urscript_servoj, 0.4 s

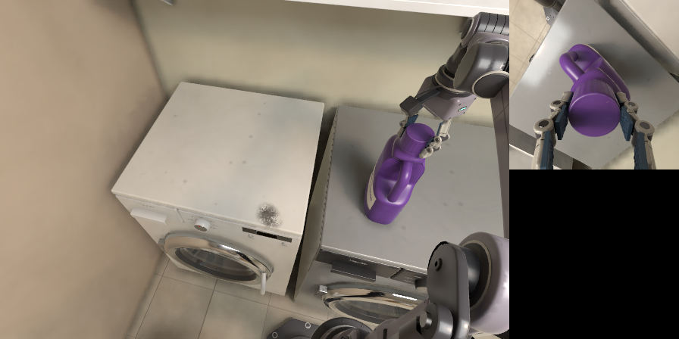R joints 53 9 90 0 91 44, 260 -348 264, -1 0 -100, 99 -13 -1, 56. Camera 85 149 729, 51 -28 -82, -51 -86 -3
servoj([0.9251, 0.1547, 1.5625, -0.0071, 1.5806, 0.7713])
rq_move(121)

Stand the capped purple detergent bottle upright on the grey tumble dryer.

rq_move(39)
